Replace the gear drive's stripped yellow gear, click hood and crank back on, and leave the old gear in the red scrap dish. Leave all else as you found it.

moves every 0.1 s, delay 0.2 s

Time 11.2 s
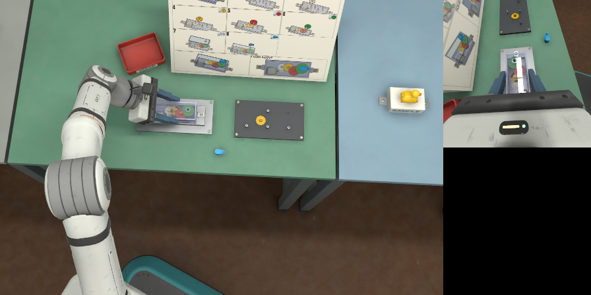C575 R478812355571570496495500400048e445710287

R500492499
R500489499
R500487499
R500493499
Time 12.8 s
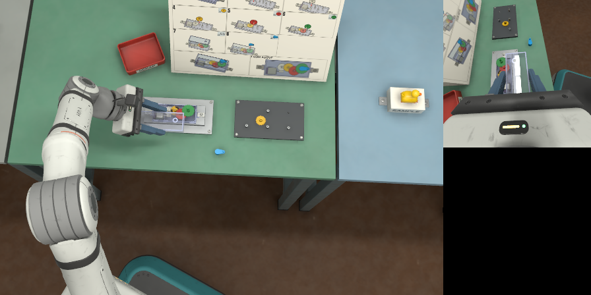C575 R469802342571570497495500400048e441700276

R492528488500501501500
R497519495
R499511499
hold
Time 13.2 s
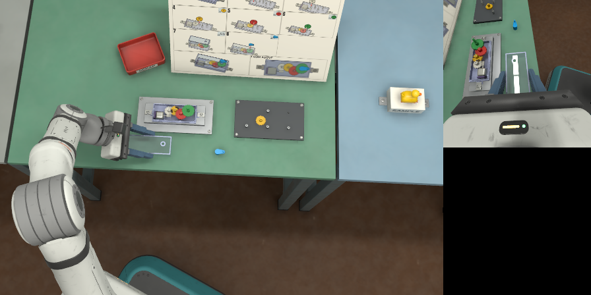C575 R462815332571570496494500400048e436702277

R500501500
R500501500
hold
R500501500500500500511
hold
R500500500
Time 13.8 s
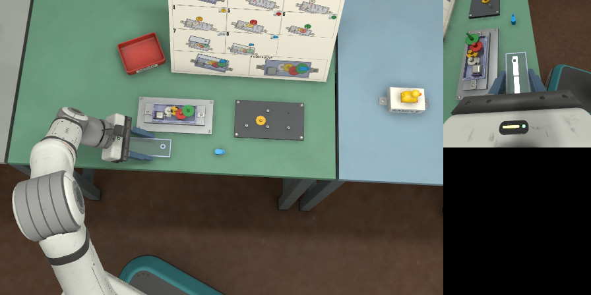C575 R462818332571571496494500400048e436704278

hold
hold
hold
hold
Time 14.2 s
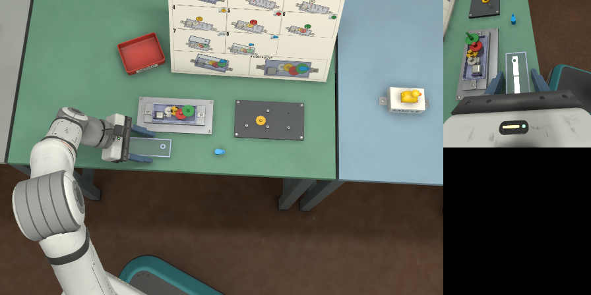C575 R462818332571571496494500400059e436704278

hold
R500491500
R501482500500500500461
R504475503
R509472509
R520473519
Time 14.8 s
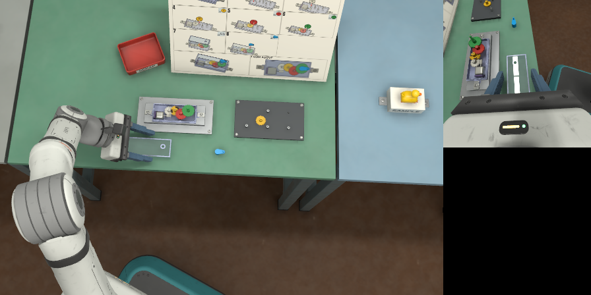C575 R462814332571571496494500400059e436702276

R530477527
R535484533
R536490534
R534501532
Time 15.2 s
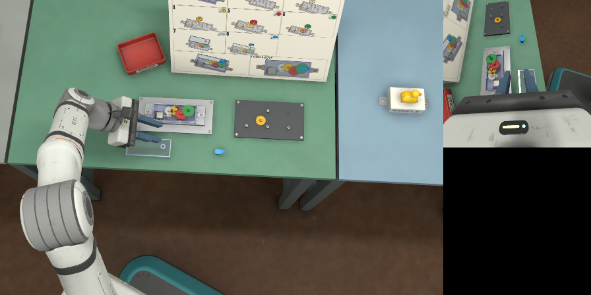C575 R470803340571571496494500400024e442699274

R530510528
R519518518
R508522508
R501517502
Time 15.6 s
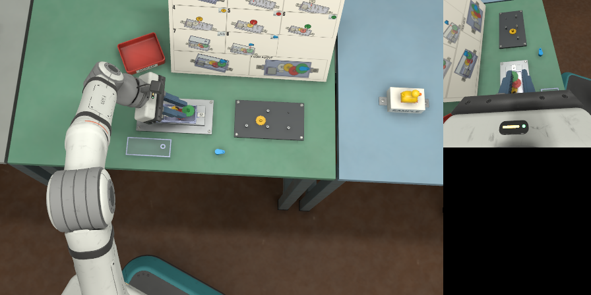C575 R485802353570571495494499400020e449705282

R500510500
R500504499
R500501500
hold
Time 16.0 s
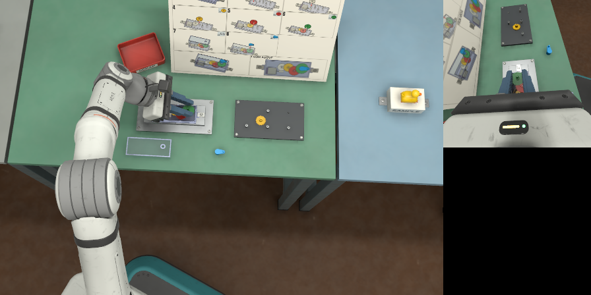C575 R487810355571571496494500400020e450709286

R500500500500500500480
hold
hold
hold
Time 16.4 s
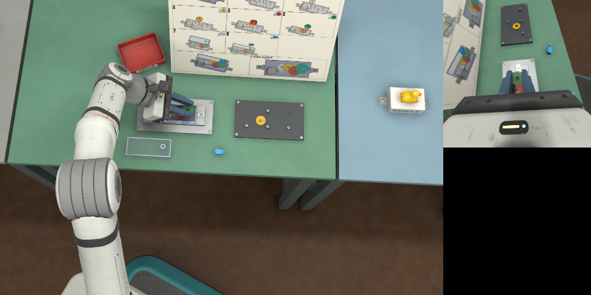C575 R487810355571571496494500400020e450709286

hold
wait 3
R500493500
R500486499
R501484495
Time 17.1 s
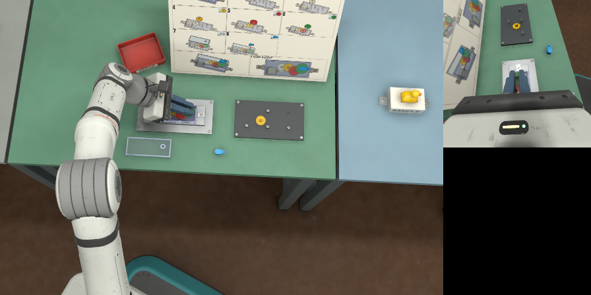C575 R487810355571571496494500400008e450709286

R504487488
R509494475
R514503462
R516514455
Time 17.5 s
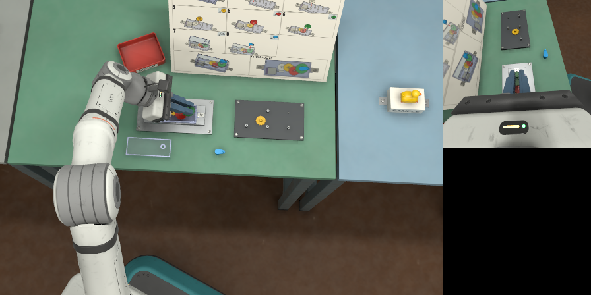C575 R488804353571571496494500400008e451705282

R516522456500500500500
R512527469
R506528482
R502522492
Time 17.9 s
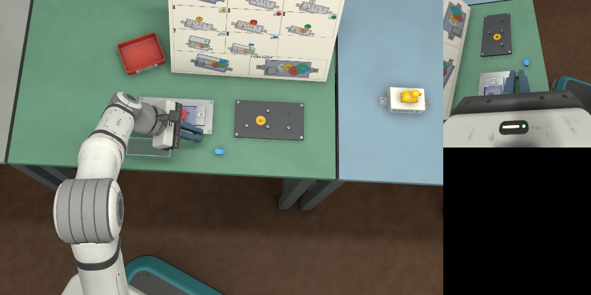C575 R493808337571570496495500400008e454698275

R501512498
R500504500
hold
hold
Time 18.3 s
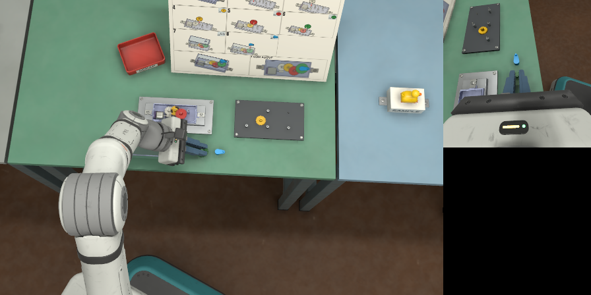C575 R496818330571570496494500400008e454701278

R500500500500500500511
hold
hold
hold
hold
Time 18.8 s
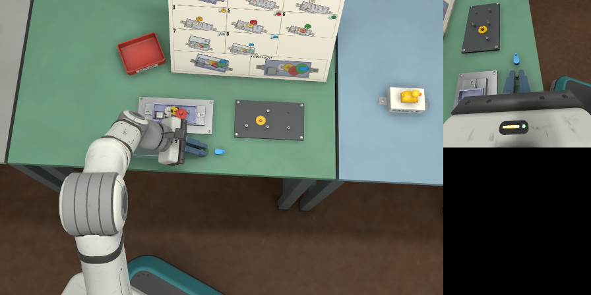C575 R496819330571570496494500400008e454701279

hold
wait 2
R500491500
R499482501
R495475507
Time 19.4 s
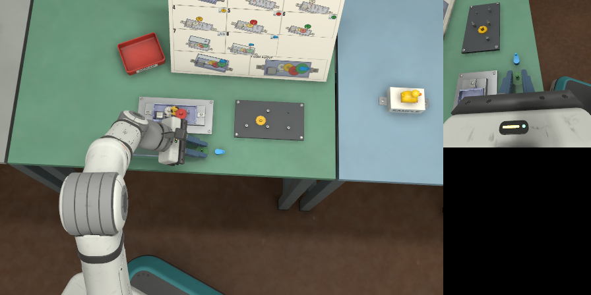C575 R496818330571570496494500400019e454701279

R491472515
R484476527
R478483536
R476495540
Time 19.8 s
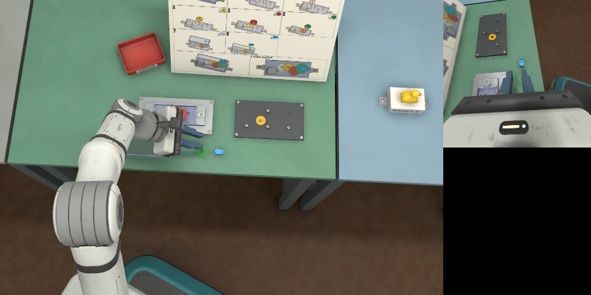C575 R493808335571571496494500400019e453698274

R478503537
R485510525
R492514513
R498512505
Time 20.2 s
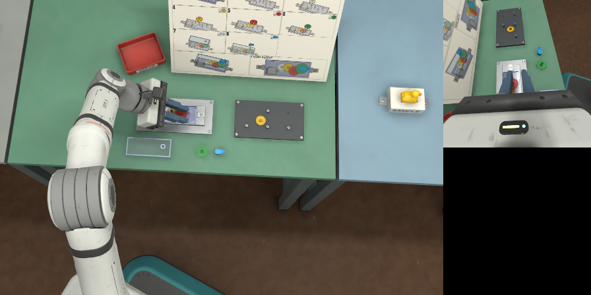C575 R483806351571570496494500400019e449704281

R500508502
R500504500
hold
hold
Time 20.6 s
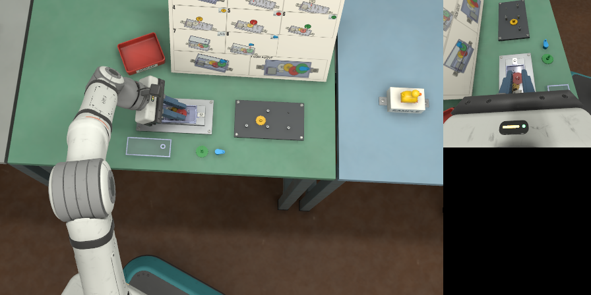C575 R482811353571570496494500400019e447709285

R500500500500500500481
hold
hold
hold
hold
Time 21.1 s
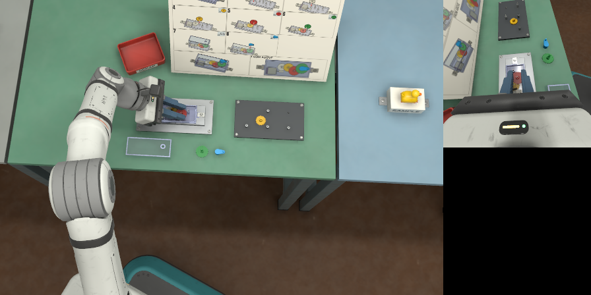C575 R482811353571570496494500400012e447709286

hold
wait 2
R500493499
R500487499
R500483497
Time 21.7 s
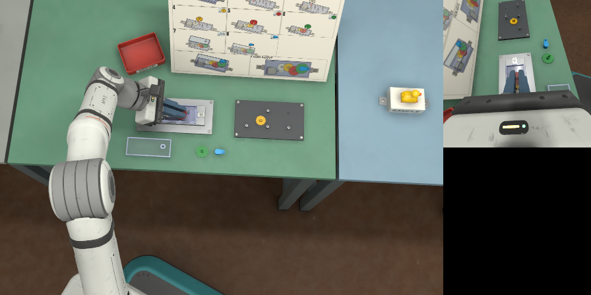C575 R482811353571570496494500400007e447709286

R501484493
R502491480
R503501466
R504513458
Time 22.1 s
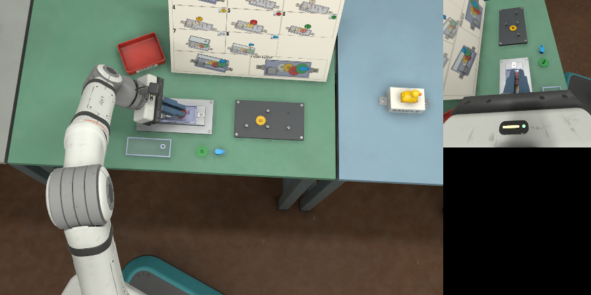C575 R482805352571570496494500400007e448705282

R504522458
R502528469
R501529482
R501522493
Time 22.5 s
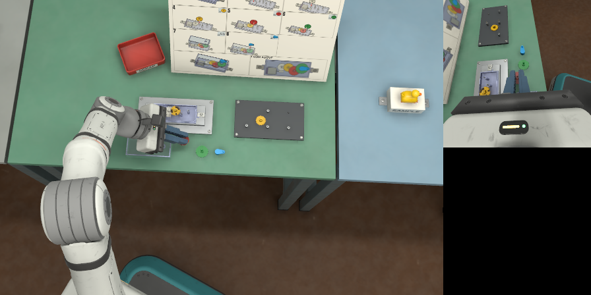C575 R484811334571570496495500400007e448699276

R500512498
R500505499
R500501500
hold
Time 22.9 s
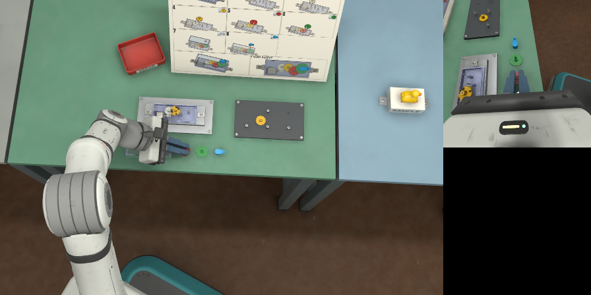C575 R484819331571570496494500400007e448702279

hold
R500500500500500501511
hold
hold
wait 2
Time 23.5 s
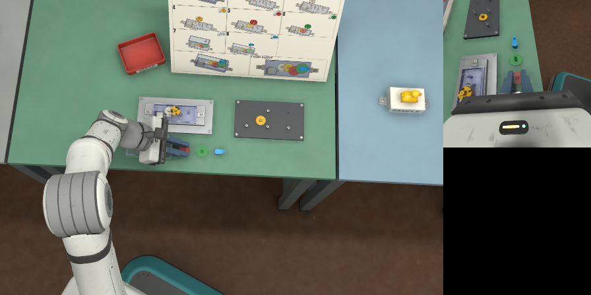C575 R484819331571571496494500400018e448702279

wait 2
R500492500
R500484501
R498477508
R496475518
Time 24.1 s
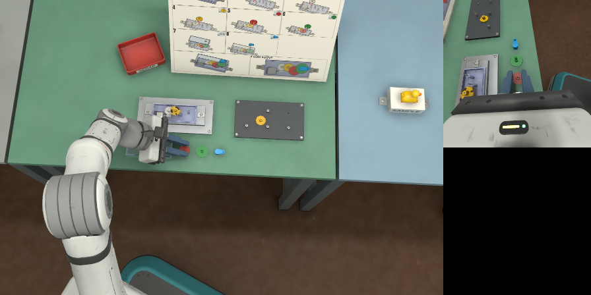C575 R484817331570571496494500400018e448701278

R493479530
R490485540
R490494543
R491502540
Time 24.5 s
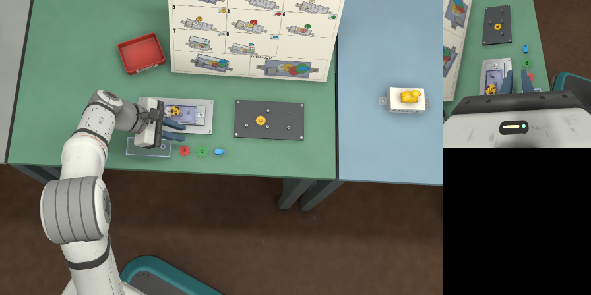C575 R482807341570571496494500400018e448700276

R494509527
R496513514
R499511504
R500508501
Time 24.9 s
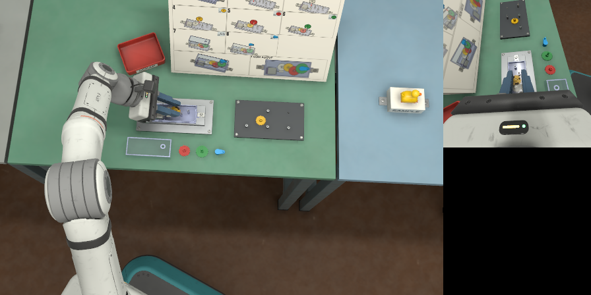C575 R479809355570571495494499400018e446708285

hold
hold
hold
R500500500500500500483
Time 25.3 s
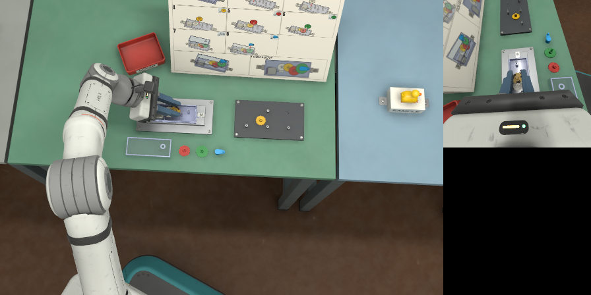C575 R478812356571571496494500400018e446711287

hold
hold
hold
hold
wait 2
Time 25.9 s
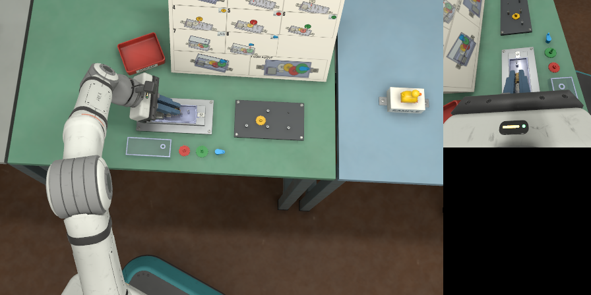C575 R478812356571571496494500400007e446711287

hold
R500494500
R500489500
R499485500
R499483502500498500500
R494484510500495499500
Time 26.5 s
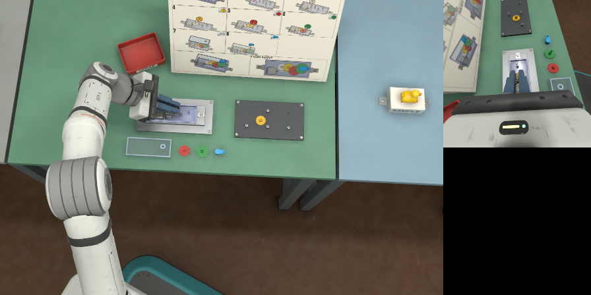C575 R478810356570571496494500400007e446710286

R489488519500492499500
R482493530500488499500
R479497538501485499500
R477501541501484498500
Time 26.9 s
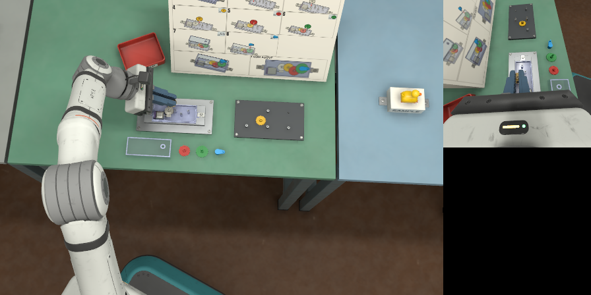C575 R476803360571570501501500400007e444708285

R476504541501484498500
R476505541501484499500
R477507541501484499500
R479510538501485499500
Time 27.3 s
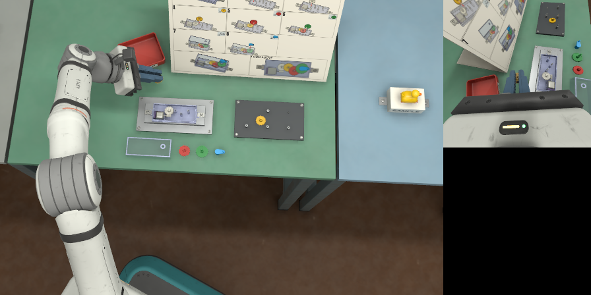C575 R466803378571569517524500403007e440715289

R480511534501486499500
R485510524501489499500
R492509514500493499500
R497505506
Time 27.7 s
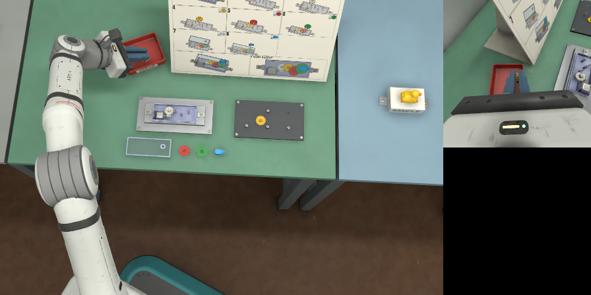C575 R457807395566567533545500411007e436724295

R499502502500499500500
R500500500
hold
hold
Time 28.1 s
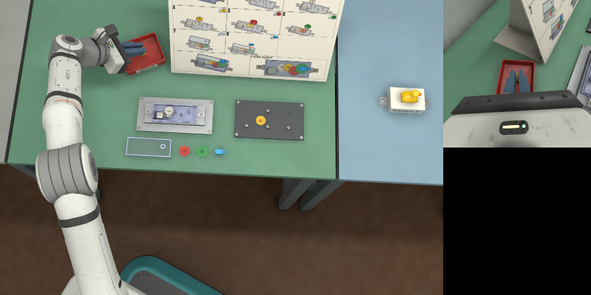C575 R455810399564567537551499414007e435727297

hold
R500506500
R500513500
R500516500
R500515500
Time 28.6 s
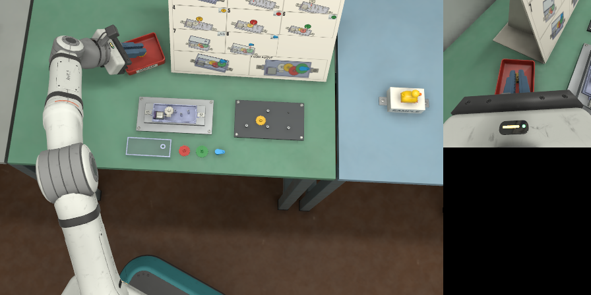C575 R455812398564567537550499414007e435727297

R500512500
R500507500
R500503499
hold
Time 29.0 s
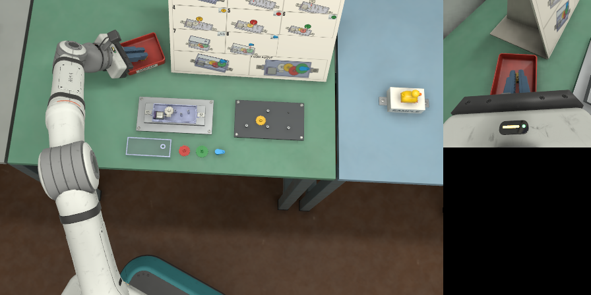C575 R455818399565567537550499414007e435731299

hold
R500501500500500500511
R500500500
hold
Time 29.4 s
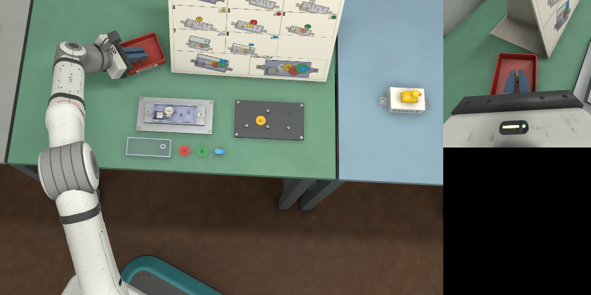C575 R455818398565567537550500414007e435731299

hold
hold
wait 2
R500491500500500500517
R501482499
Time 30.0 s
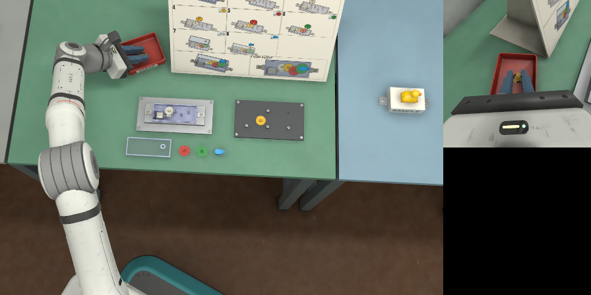C575 R455818398565567537550500414018e435731299

R505471497500502501500
R510466493500505501500
R522468487500507501500
R533474480500508500500
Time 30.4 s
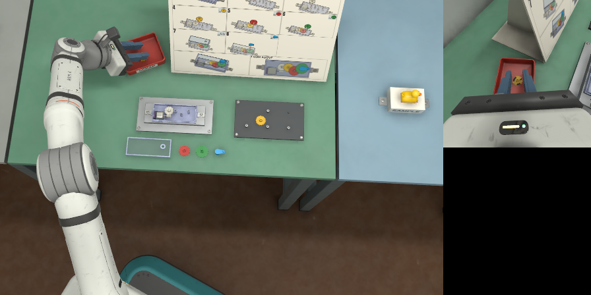C575 R456811398565567537549500413028e436727297

R540483476500508500500
R543491474499509501500
R544496474499509501500
R544500474500509501500
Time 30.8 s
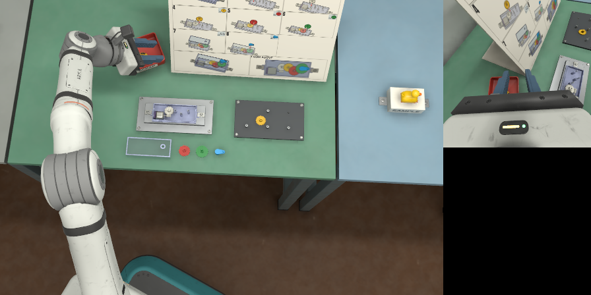C575 R468799390568567530540501408035e442717291

R544503474500509501500
R544504474499509500500
R543506474499509500500
R543508474500509501500
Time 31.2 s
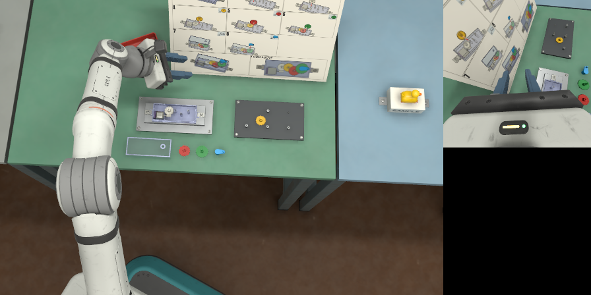C575 R485799380570569521528501404035e451710287

R543509474500509501500
R543511474500508500500
R543512474500508500500
R542513475500509501500
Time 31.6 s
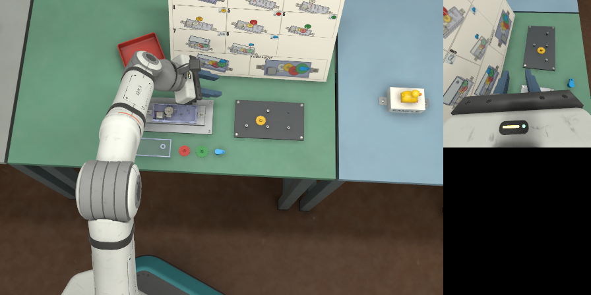C575 R507803367571570510514501401035e460708285

R540514476499509501500
R536515478499508500500
R527514484500506500500
R516511490500504500500
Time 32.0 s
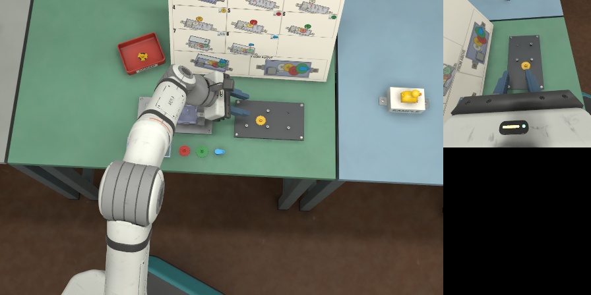C575 R525808355571570501501500400035e469708284

R507505495
hold
hold
hold
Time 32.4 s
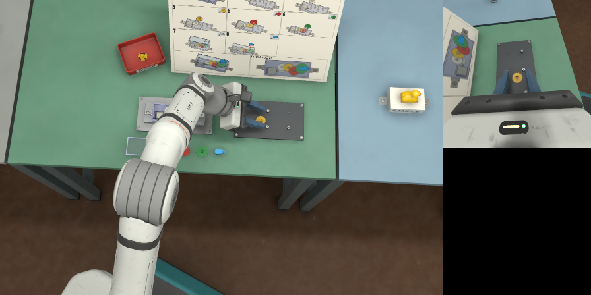C575 R533813350571570496494500400035e474710285

hold
R502505501500500500482
R503510501
R503510501
R501506500
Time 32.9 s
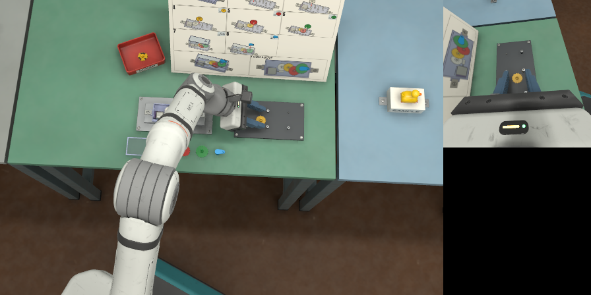C575 R533813350571570496494500400035e474711285

R500503500
hold
hold
R500500499500500500484
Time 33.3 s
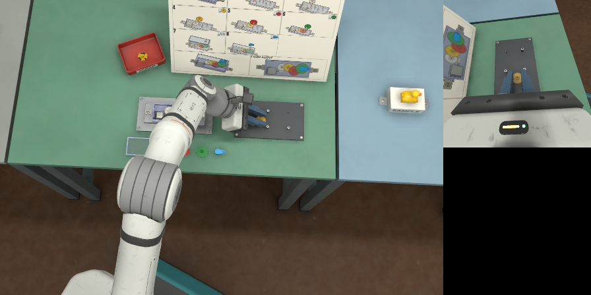C575 R534817350571570496494500400017e475713287

hold
R500500500
hold
hold
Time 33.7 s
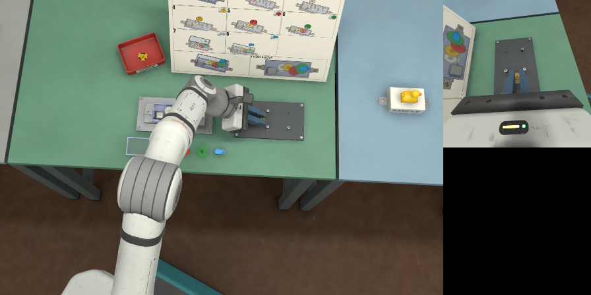C575 R534817350571570496494500400007e475713287

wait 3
R500492500
R499483500
R496478500
R490479500
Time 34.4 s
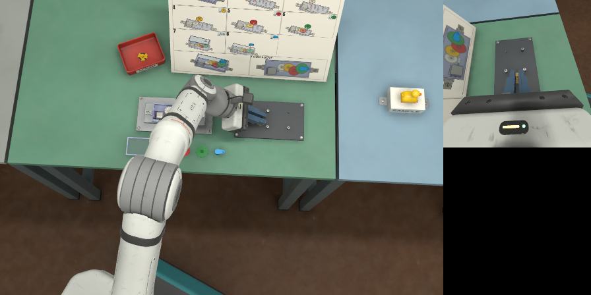C575 R534817351571570496494500400006e475712286

R477482502
R464484503
R455488504
R451491504
